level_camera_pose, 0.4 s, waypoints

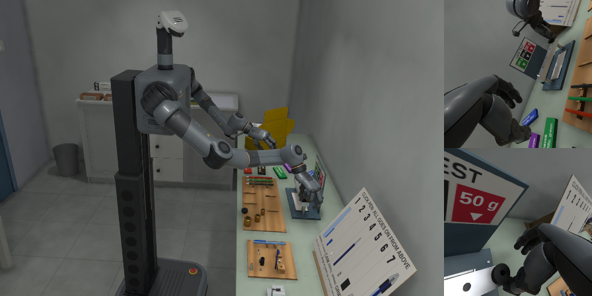R 398 803 1269, 0 100 0, 67 0 -74, 57, tips 16 9 124, 27 82 125, 6 82 124, -13 40 67. L 264 747 1660, 53 85 7, -70 39 60, 45, tips 17 -16 123, 26 -78 124, 6 -78 124, -13 -40 67. Base. Camera 897, 2 41 91, 100 -4 0
R599701567500600500567500426057t500500500i500500500m500500500r500500500 L566687665553585507430539560045t500500500i500500500m500500500r500500500 B500500500

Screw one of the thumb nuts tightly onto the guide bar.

R600701571500600500567500426055t503502500 L566687665553585507430539560046r500500499 B500500499
